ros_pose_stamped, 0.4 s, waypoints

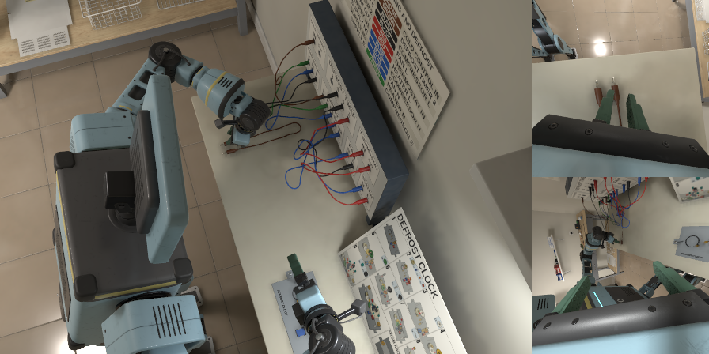R 407 -232 388, 2 84 -55, 23 -54 -81, 110. L 373 357 39, -35 26 -90, 37 92 12, 23. Base. Camera 257 -527 1623, 10 41 -91, 96 -29 -2
right_pose: {position: {x: 0.4069, y: -0.2320, z: 0.3875}, orientation: {x: -0.874, y: -0.098, z: -0.062, w: 0.472}}
right_gripper: {position: 0.1100}
left_pose: {position: {x: 0.3732, y: 0.3573, z: 0.0392}, orientation: {x: -0.170, y: -0.959, z: -0.100, w: 0.202}}
left_gripper: {position: 0.0233}
base: {forward: 0.0000, left: 0.0000, turn_left: 0.000}

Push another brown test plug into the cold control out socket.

right_pose: {position: {x: 0.4066, y: -0.2319, z: 0.3877}, orientation: {x: -0.874, y: -0.098, z: -0.063, w: 0.472}}
left_pose: {position: {x: 0.3706, y: 0.3565, z: 0.0349}, orientation: {x: -0.163, y: -0.961, z: -0.098, w: 0.199}}
left_gripper: {position: 0.0303}
